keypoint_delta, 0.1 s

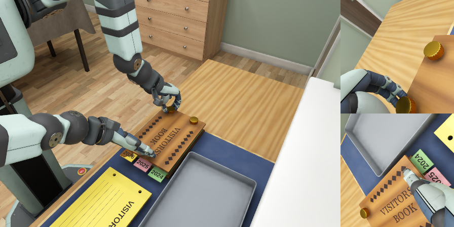R -53 450 432, 69 3 72, 22 94 -26, 25, tips 47 87 62, 22 121 81, 3 128 86, -15 121 82. L 2 526 589, -1 100 0, -79 -1 -61, 20, tips 12 -24 104, 20 -58 105, 5 -56 105, -9 -34 49. Base. Camera 595, 0 68 73, 100 -1 0

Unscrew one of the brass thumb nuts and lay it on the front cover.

R500503500498497501499505499t500500500i500501499m497505493r500500500 L501500498521499502478499500t501493498i499505499m500504499r500499499 B500500500
